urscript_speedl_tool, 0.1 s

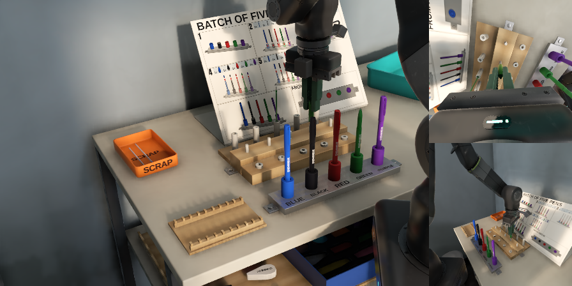R 181 446 987, 0 100 0, 71 0 -70, 10. Camera 550, -3 47 88, 100 7 0

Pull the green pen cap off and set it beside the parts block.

speedl(in_tool([0.001, -0.007, 0.056, 0.00, 0.00, 0.00]), a=5)
rq_move(255)
